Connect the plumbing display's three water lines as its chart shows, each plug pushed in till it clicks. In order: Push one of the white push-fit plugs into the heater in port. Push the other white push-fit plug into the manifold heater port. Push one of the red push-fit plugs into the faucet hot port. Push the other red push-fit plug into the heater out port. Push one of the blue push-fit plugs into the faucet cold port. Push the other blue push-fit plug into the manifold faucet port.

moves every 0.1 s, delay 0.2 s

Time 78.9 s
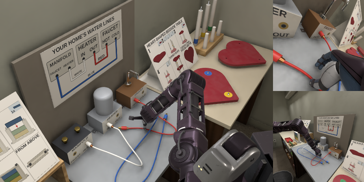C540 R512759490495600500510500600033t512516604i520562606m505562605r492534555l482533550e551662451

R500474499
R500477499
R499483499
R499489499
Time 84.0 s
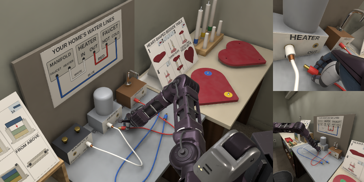C540 R488761486472596498494501600011t512527604i520551605m504549604r492534552l482533547e546669452

R500499499
R500495499r500500498l500500498
R500489499t502518494i499490497m500492497r500500498l500500498
R501484500496504499500t501515495i499491497m501493497
R502482500492507498500r499501499l500501499
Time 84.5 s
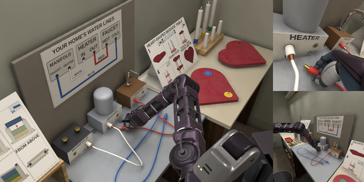C540 R488760486472596498494501600011t512527604i520551605m504549604r492534549l482534544e547668452

R503482501488510498500
R504483501487512498500m499493497e505490498
R505486500486513499500
R505489500485512499500t502515495r500501499l500501499
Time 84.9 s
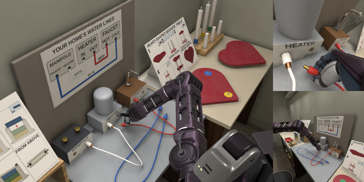C540 R489753486473596490505512599011t512526604i520551605m506549605r491534548l482534543e549663451

R505492501485512500500
R505494501485512501500
R505496501485513501500
R505497501485512502500
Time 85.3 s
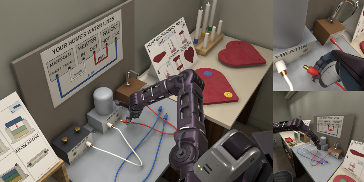C540 R491749486471593476521531593011t511526604i520551605m505549605r492535547l482535542e550662451

R505499501485512503500
R505500501485512503500
R505502501485512504500
R504503502486512505500
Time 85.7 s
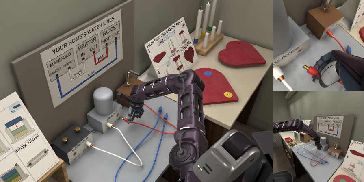C540 R493748487464585463534549580011t511526604i520551605m505549605r492535547l482535542e550664451

R503504502487511506500
R502504502488510505500
R501505502490508504500
R499506502492507504500
